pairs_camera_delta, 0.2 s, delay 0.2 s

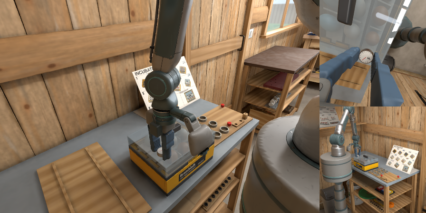R 19 153 597, 4 88 48, 69 32 -65, 34. Base. Camera 1420, -5 -87 -49

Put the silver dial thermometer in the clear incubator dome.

position x=+0 y=+1 z=+0 grip=+15 | base forward=+0 left=+0 turn_left=+0.0
